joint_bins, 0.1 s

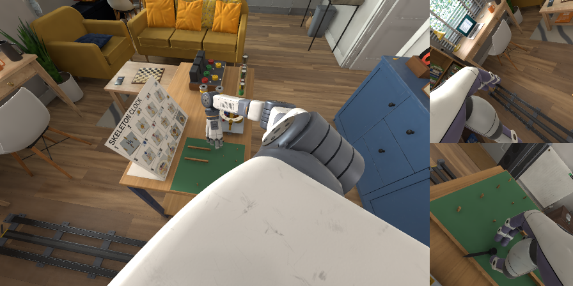R joints 24 52 -34 64 84 -101 -140, 389 -450 40, 0 0 -100, -72 69 0, 24, tips 15 27 124, 24 66 125, 7 66 126, -10 41 66, -21 39 59. L joints 95 43 -68 113 68 -97 64, 539 151 493, 0 0 -100, -100 0 0, 96, tips 15 12 123, 21 -106 124, 4 -106 125, -13 -107 122, -28 -104 102. Torso joints 837. Base. Head -52 55. Camera 95 -56 737, 36 -45 -82, -78 -62 0

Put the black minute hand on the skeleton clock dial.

129 126 127 124 127 129 126 62 128 128 128 128 128 128 128 128 128 128 128 128 128 128 128 128 128 128 128 128 128 128 255 128 128 128 128 128 128 128 128 128 128 128 128 128 128 128 128 128 128 128 128 128
